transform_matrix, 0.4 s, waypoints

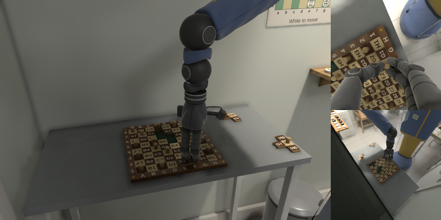R 586 -116 42, 0 1 -100, -63 78 0, 2, tips 0 -14 176, 15 11 178, -15 10 178. Camera 96 300 514, 75 -49 -45, -56 -83 -2
matrix: -0.777 -0.629 0.005 0.586 -0.629 0.777 0.009 -0.116 -0.009 0.004 -1.000 0.042; gripper: 0.002; thumb: 0.000 -0.014 0.176; index: 0.015 0.011 0.178; middle: -0.015 0.010 0.178

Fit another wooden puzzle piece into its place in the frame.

matrix: -0.777 -0.629 0.006 0.585 -0.629 0.777 0.010 -0.115 -0.011 0.004 -1.000 0.037; gripper: 0.000; thumb: 0.000 -0.012 0.175; index: 0.015 0.010 0.178; middle: -0.015 0.009 0.178
